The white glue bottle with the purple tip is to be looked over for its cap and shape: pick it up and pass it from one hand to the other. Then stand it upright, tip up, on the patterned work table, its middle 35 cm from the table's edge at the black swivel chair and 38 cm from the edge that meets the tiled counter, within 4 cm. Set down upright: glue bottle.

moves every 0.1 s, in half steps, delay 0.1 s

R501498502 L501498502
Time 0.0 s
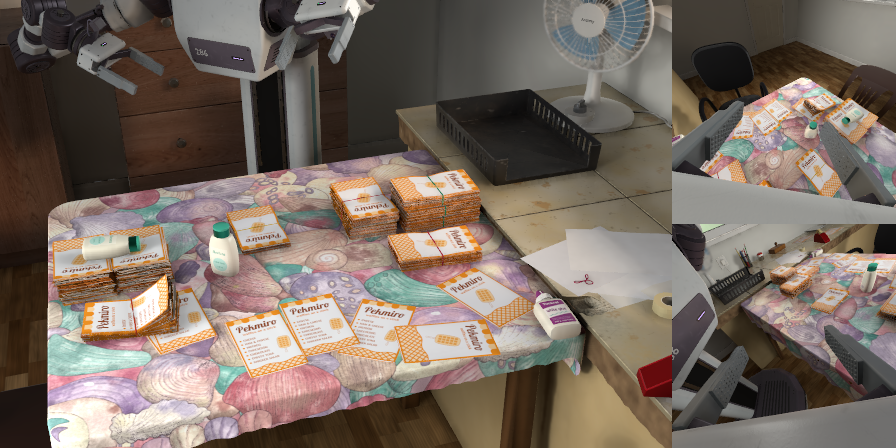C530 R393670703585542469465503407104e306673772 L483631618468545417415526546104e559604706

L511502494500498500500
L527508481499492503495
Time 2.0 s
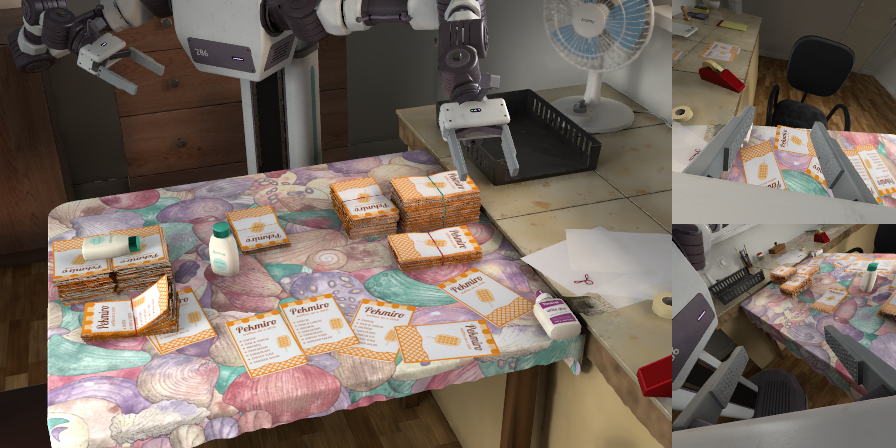C530 R393670703585542469465503407104e306673772 L561664562512543410401502488074e561629690

L598552470499490503500
L593550474499492503500
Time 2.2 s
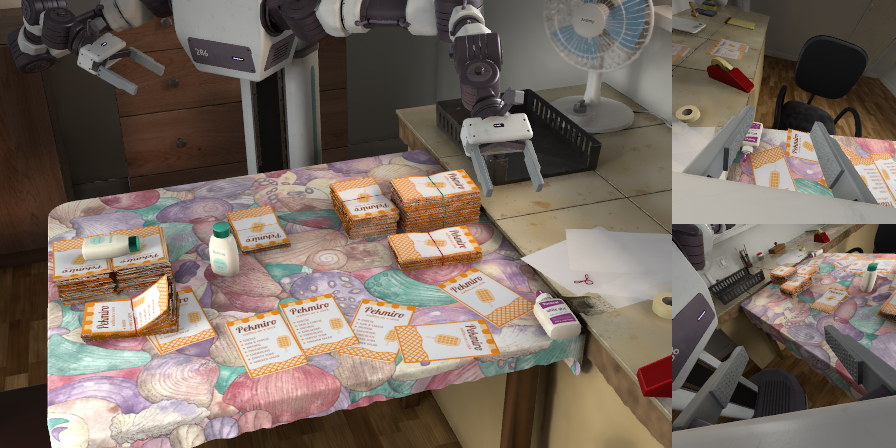C530 R393670703585542469465503407104e306673772 L571670559514543411401501485074e560632686

L575540479498494501500
L555528486498496501497
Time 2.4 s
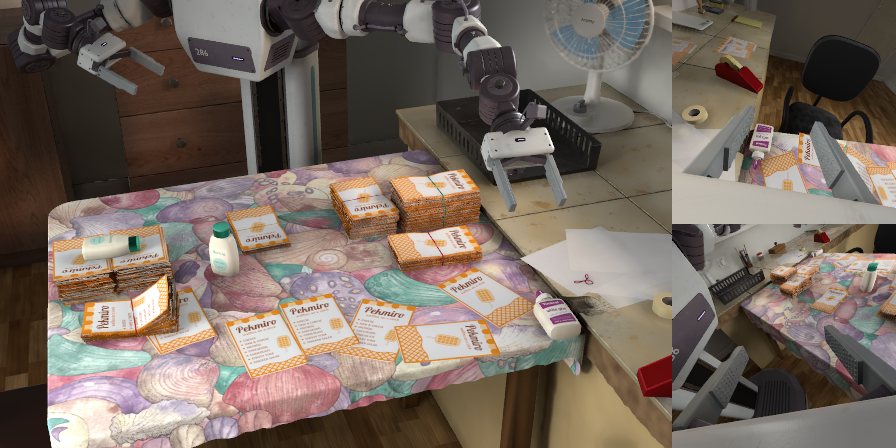C530 R393670703585542469465503407104e306673772 L580675556516543411402500482074e558635683

L530512493
L511502500500498500500
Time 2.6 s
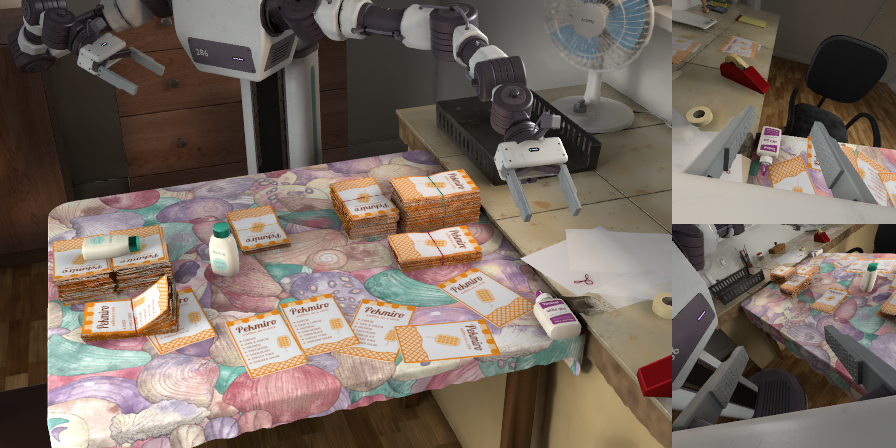C530 R393670703585542469465503407104e306673772 L585678554517543411402500481071e556639679

hold
hold
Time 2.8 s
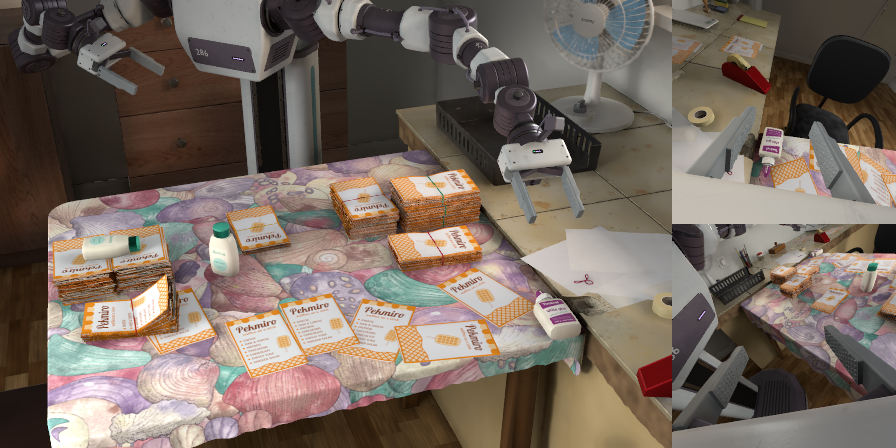C530 R393670703585542469465503407104e306673772 L585678554517543411402500481071e556640678

hold
hold
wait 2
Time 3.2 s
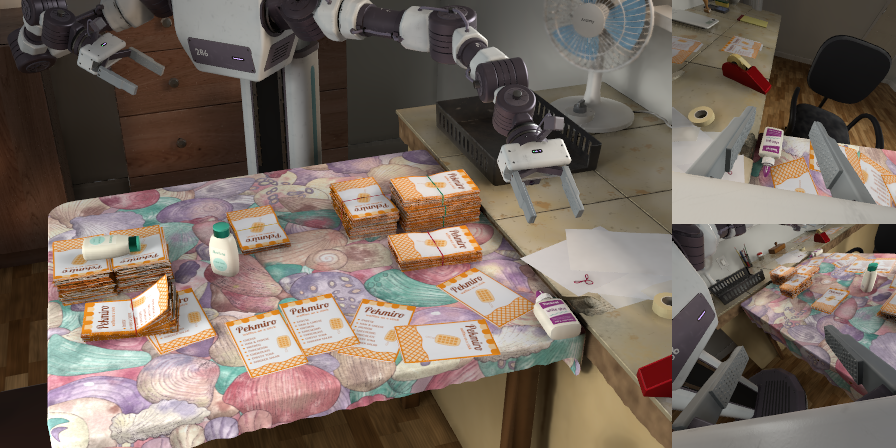C530 R393670703585542469465503407104e306673772 L585678554517543411402500481071e556640678

hold
L500494504
L498494505
L498494505
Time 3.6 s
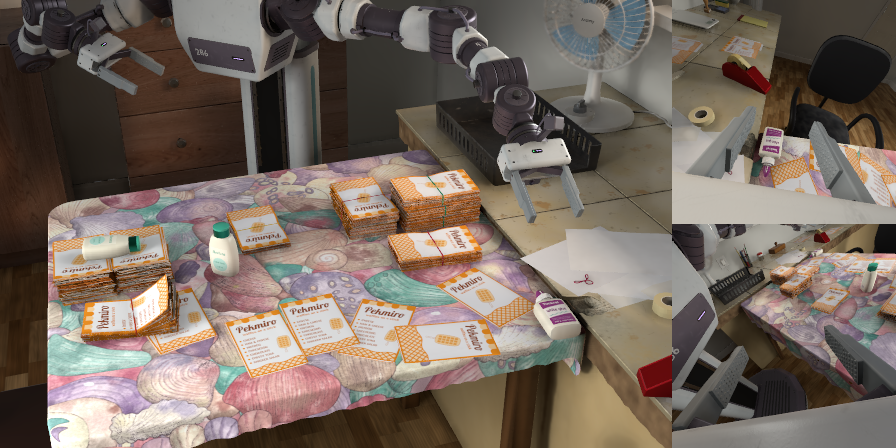C530 R393670703585542469465503407104e306673772 L585678554517543411402500481071e556640678

hold
hold
hold
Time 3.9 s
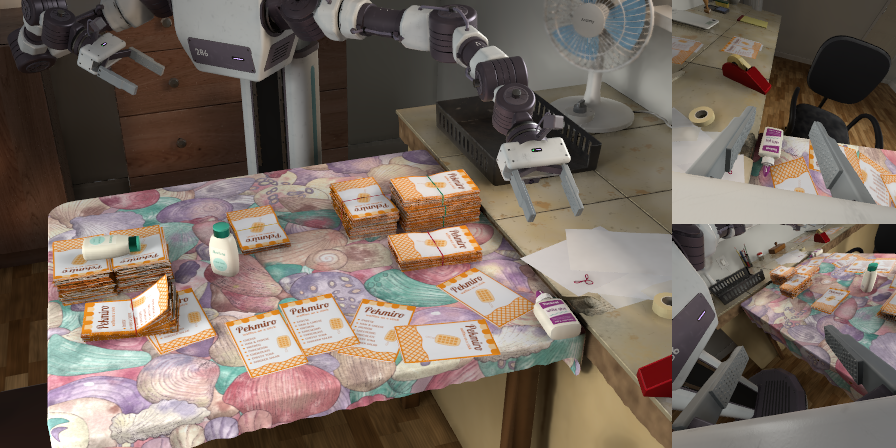C530 R393670703585542469465503407104e306673772 L585678554517543411402500481071e556639679

R499506503e501508497 L500504504e499510498
R499518503e501520497 L500516504e499522498
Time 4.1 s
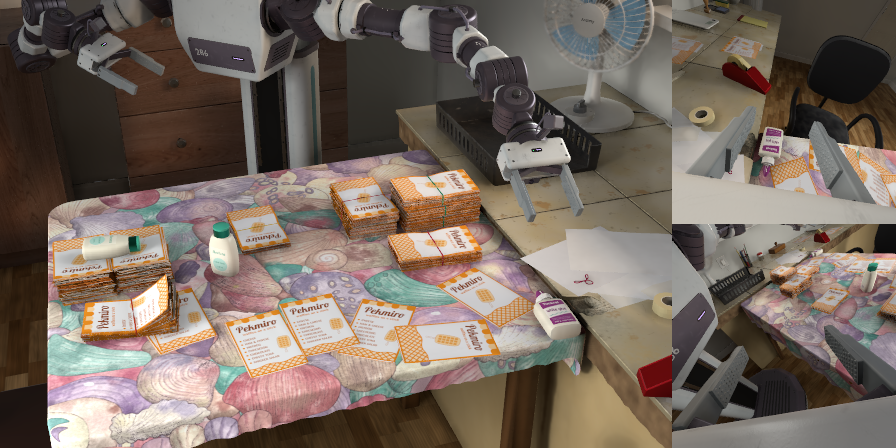C530 R393670703585542469465503407104e306673772 L585678554517543411402500481071e556639679

R499534503e501534497 L499532503e499536496
R499546503e501544502 L499544503e499544496
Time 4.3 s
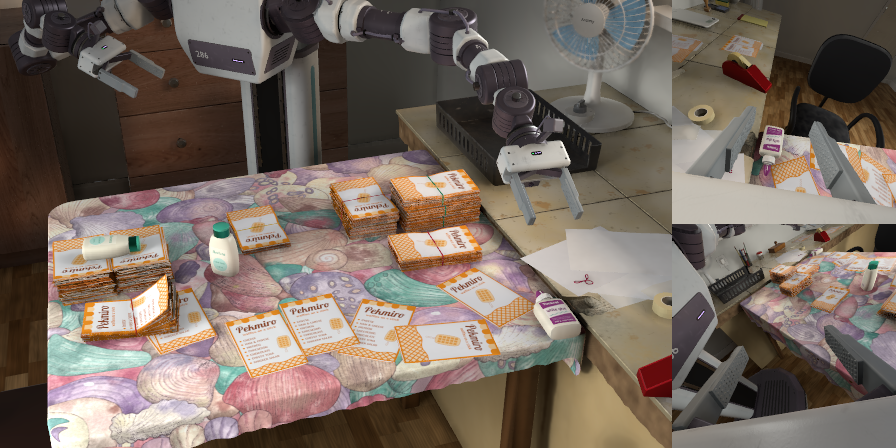C530 R393673703585542469465503407104e307675772 L585680555517543411402500481071e556641679

R499552503e501548502 L499550503e499548496
R499550503e502548499 L499548503e499548496
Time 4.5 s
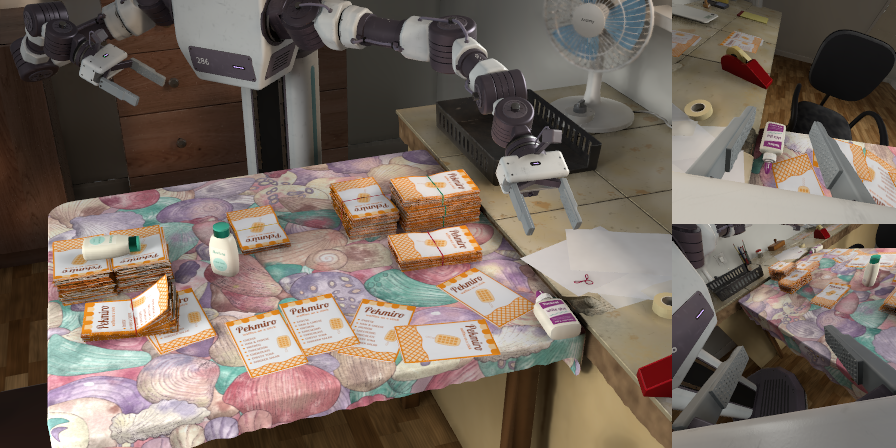C530 R393678703585542469465503407104e307679772 L585685555517543412402500481071e556645679

R499544503e501546497 L499542503e499546496
R499542503e501544497 L499540503e499546498
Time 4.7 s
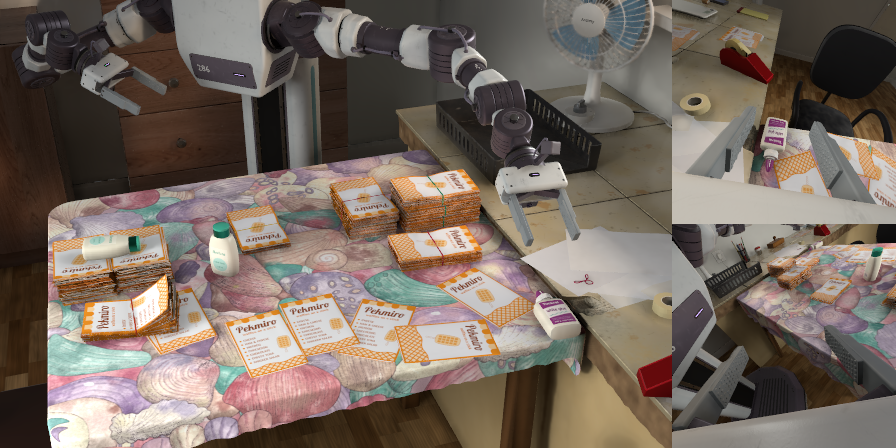C530 R393683703585542469465503407104e307684773 L585690555517543411402500481071e556650679

R499540503e499542496 L499538503e499544498
R501542502e499544496 L499540503e499546498
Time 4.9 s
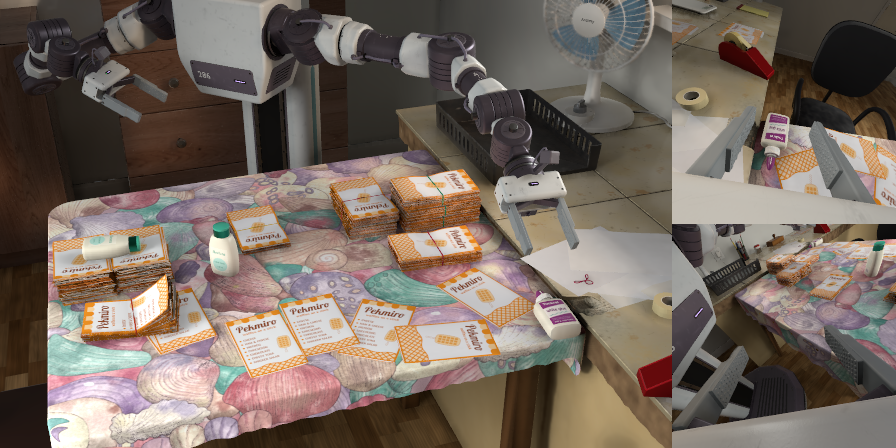C530 R393688703585542469465503407104e307689772 L585695554517543411402500481071e556654679

R501542502e500546496 L500542504e499548498
R499544503e501546497 L499540503e499548498
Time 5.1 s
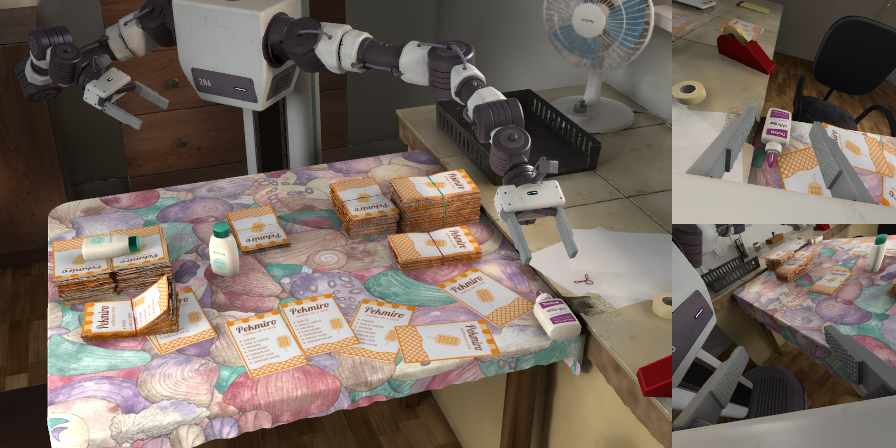C530 R393692703585542469465503407104e307693772 L585699555517543411402500481071e556658679

R499542503e501544497 L499538503e499546498
R499536503e499540496 L499536503e499544498
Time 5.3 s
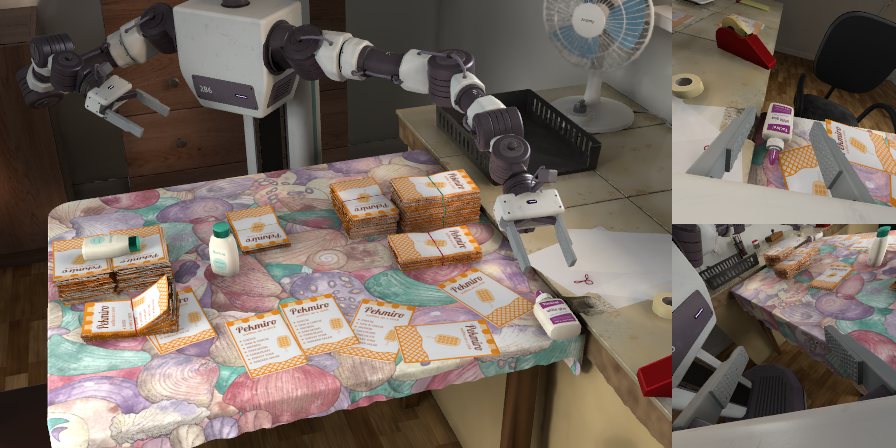C530 R393697703585542469465503407104e307698772 L585704555517543411402500481071e556663679

R499524503e497534492 L499524503e499540498
hold
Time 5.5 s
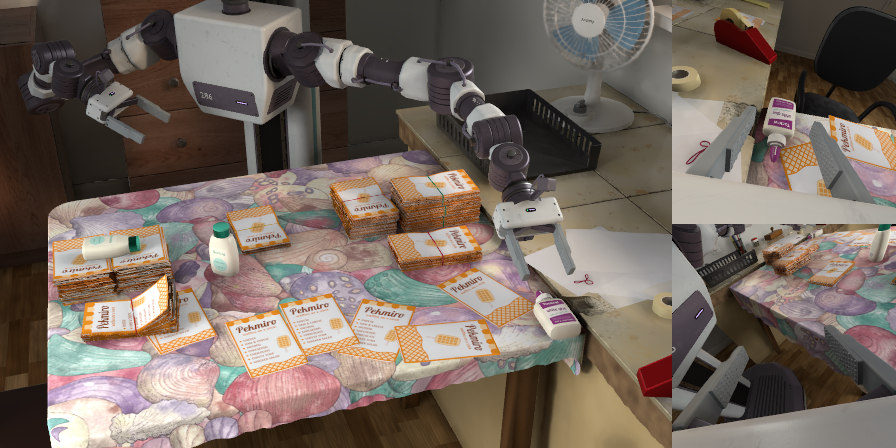C530 R393700703585542469465503407104e307702772 L585707555517543411402500481071e556667679

hold
R501500504
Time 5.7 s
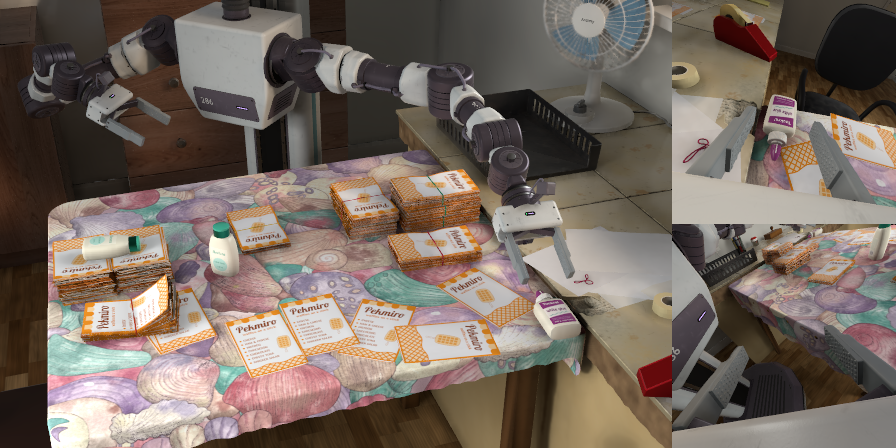C530 R392701703585542469464503407104e306704772 L585708554517543411402500481071e556670679

hold
hold
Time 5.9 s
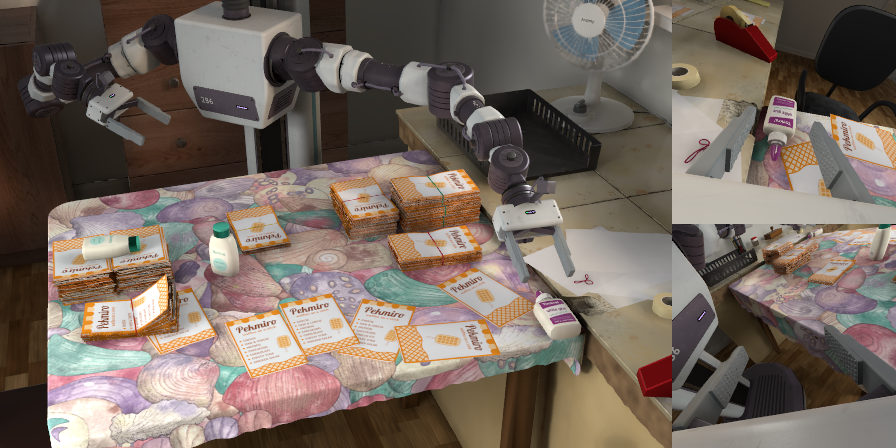C530 R393701703585542469465503407104e306704772 L585708555517543411402500481071e556670679

L500500500
L502502489
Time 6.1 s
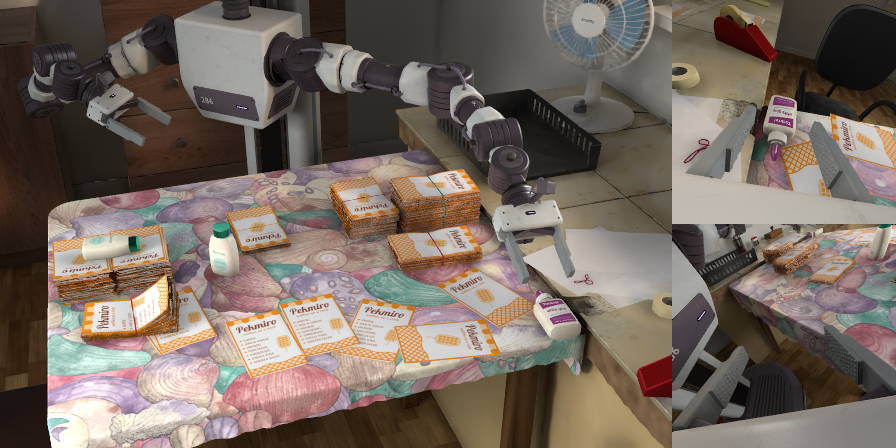C530 R393701703585542469465503407104e306704772 L585708554517543411402500481071e556670679

L504508475500500500495
L507518461
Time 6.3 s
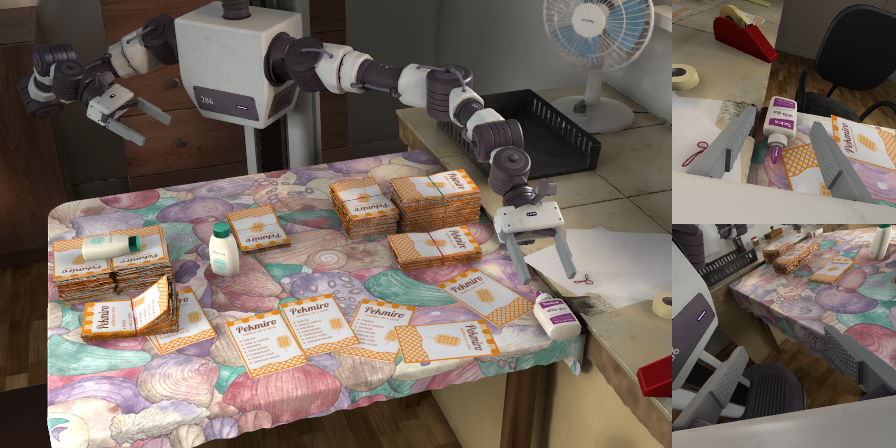C530 R393701703585542469465503407104e306704772 L586708553517543411402500481071e555671677

L508526459
L501532468
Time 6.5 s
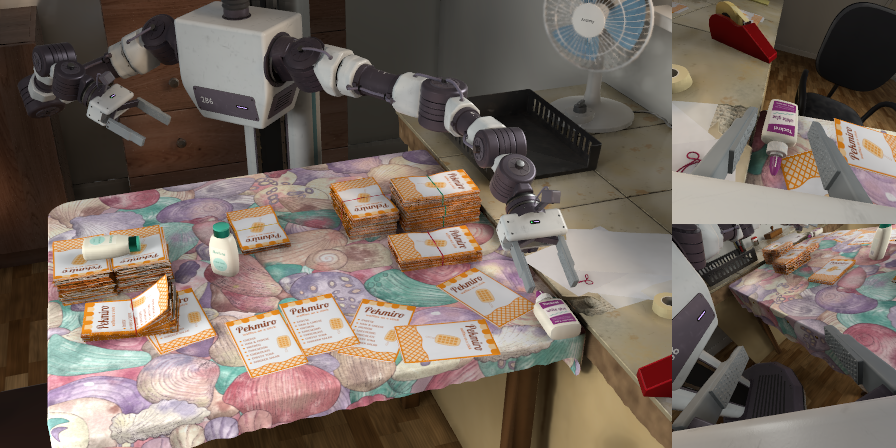C530 R393701703585542469465503407104e306704772 L587711549517543411402500481066e551675672

L498530482
L491520493
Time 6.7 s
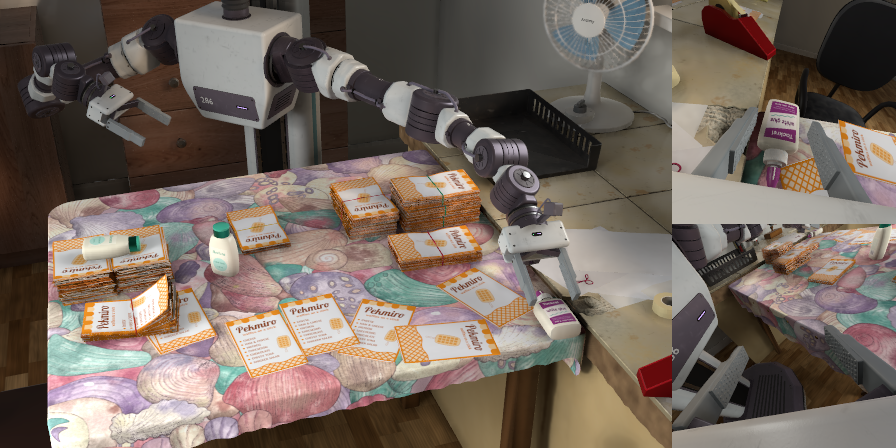C530 R393701703585542469465503407104e307704772 L587715545517543412402500481066e545678665

L484510497
L483512500
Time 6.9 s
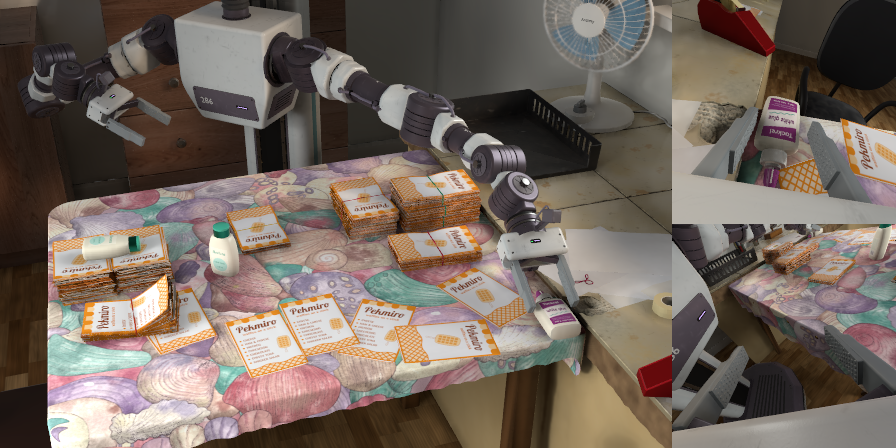C530 R393701703585542469465503407104e306704772 L586717544517543411402500481066e542679662

L488518502
L492522503
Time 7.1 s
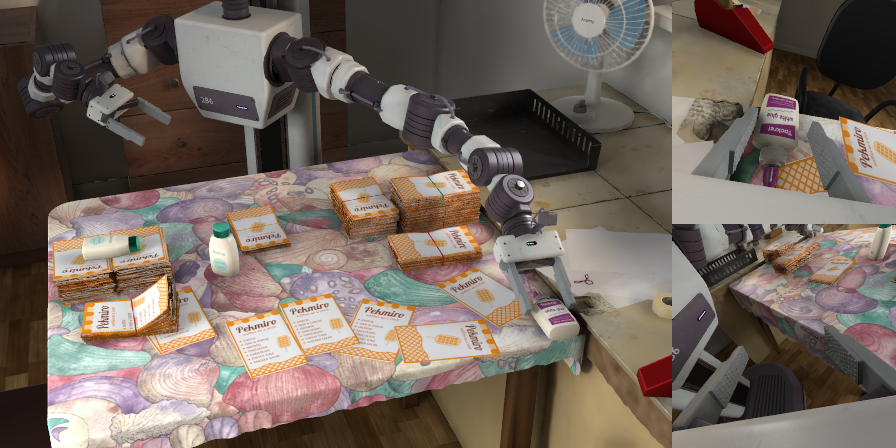C530 R393701703585542469465503407104e306704772 L584718544517543412402500481066e543680663

L496518501
L499510503
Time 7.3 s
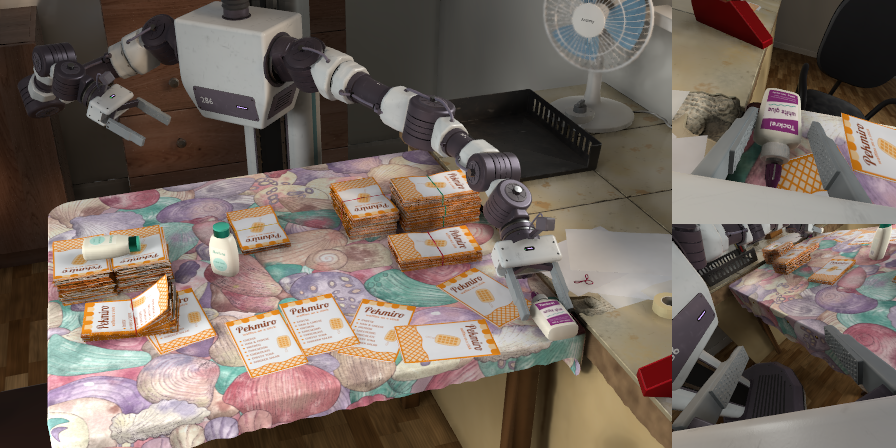C530 R393701703585542469465503407104e306704772 L584720544517543412402500481066e543681664

hold
hold
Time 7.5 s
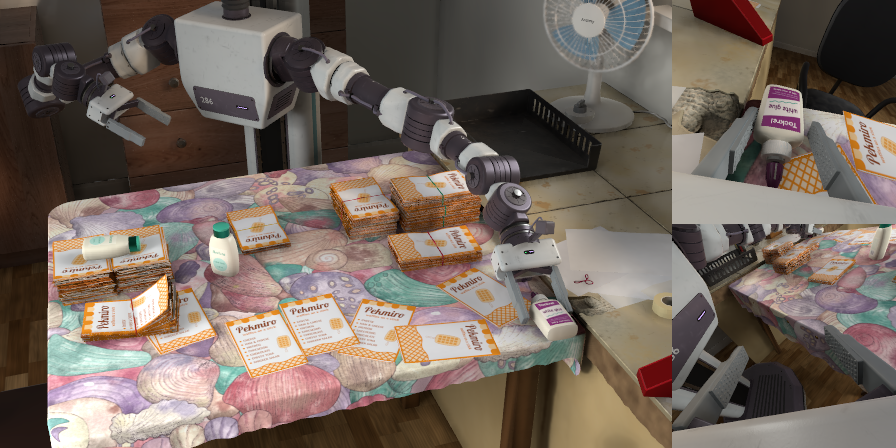C530 R393701703585542469465503407104e306704772 L584722544517543412402500481066e543682663

hold
L499496503500500500479
hold
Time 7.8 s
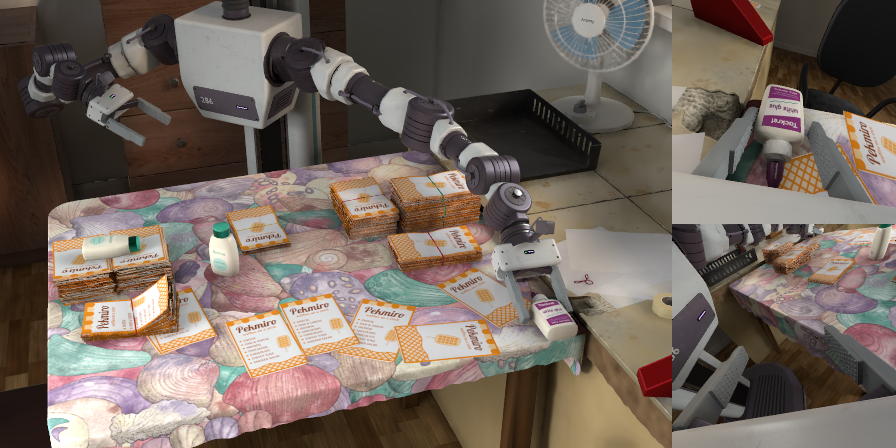C530 R393701703585542469465503407104e306704772 L584721544517543412402500481066e543682663

hold
hold
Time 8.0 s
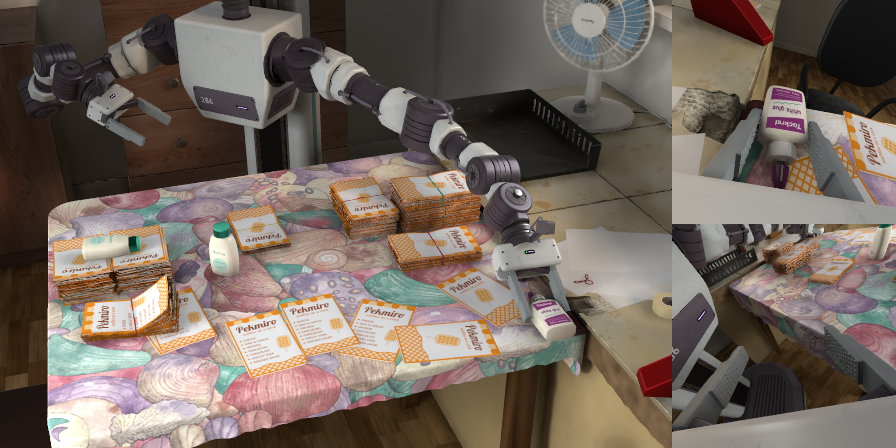C530 R393701703585542469465503407104e306704772 L584721544517543412402500481056e542682663

hold
hold
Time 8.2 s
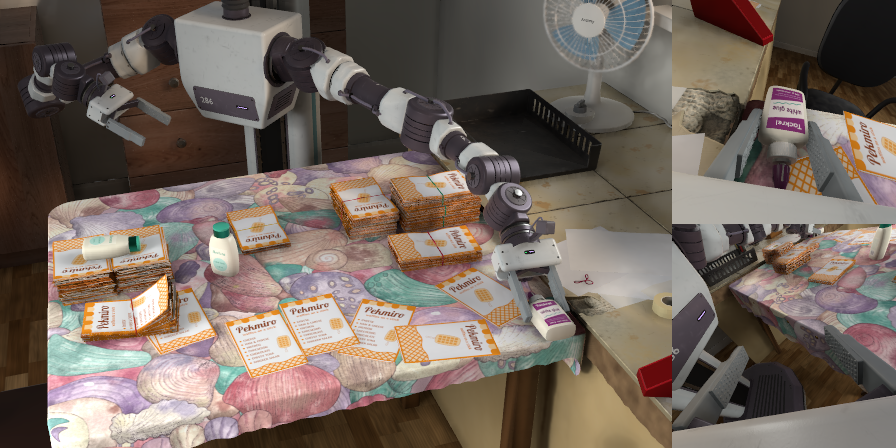C530 R393701703585542469465503407104e306704772 L584721544517543412402500481055e542682663

hold
hold
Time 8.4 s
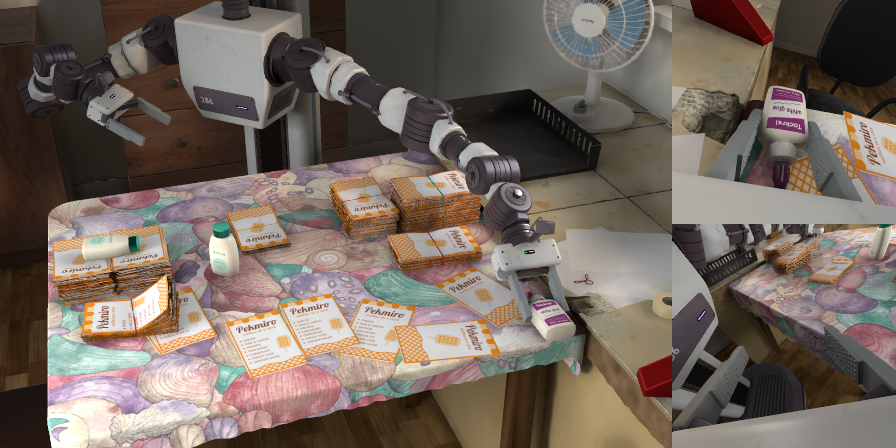C530 R393701703585542469465503407104e306704772 L584721544517543412402500481055e542682663

hold
hold
R502498499501500502500 L498476505
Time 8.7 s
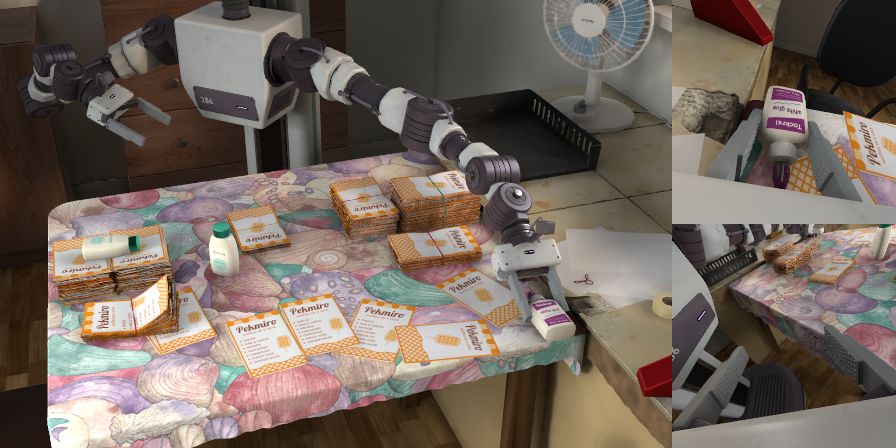C530 R393701703585542469465503407104e306704772 L584721544517543412402500481055e542682663

R508498497500498504500 L496454506
R513498495500498506500 L480430514498506501500
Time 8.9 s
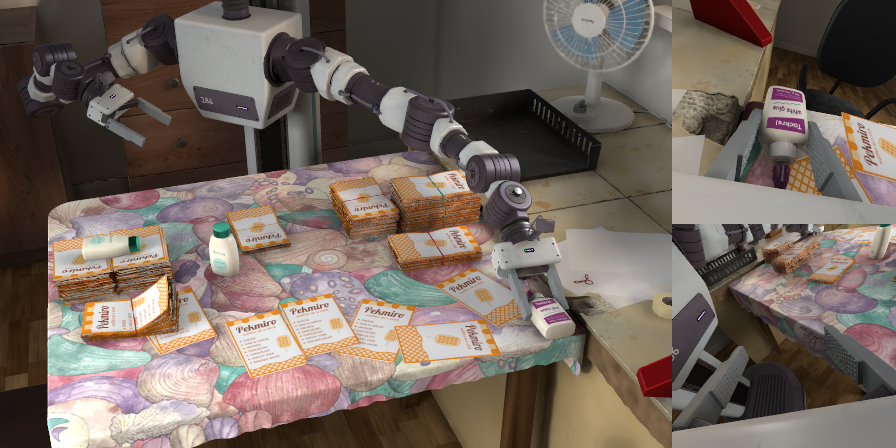C530 R393701703585543469465503407104e306704771 L584719544517543412402500481055e543682663

R516496492501498508496 L456422520497516499500
R522496490503498509500 L429436533497528499500
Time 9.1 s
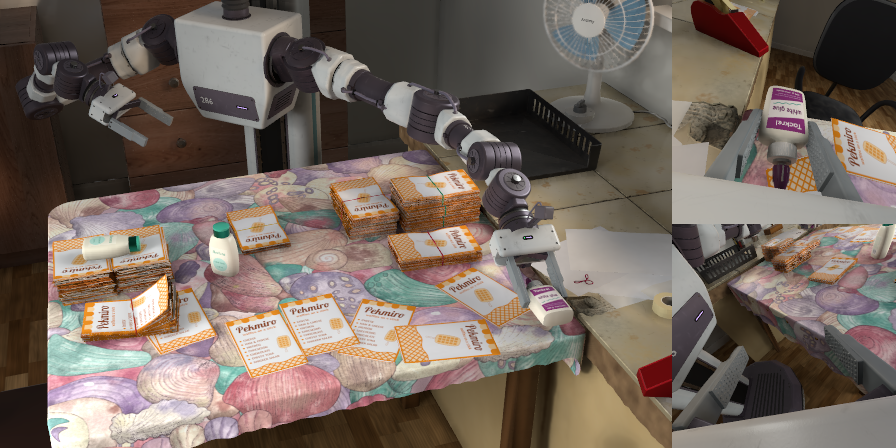C530 R395701702584545470465502406104e307703768 L581712545515543411401500483055e546679666

R527494486502496512494 L406462541500538500500
R532496482503496514500e506464423 L392484548500542500500
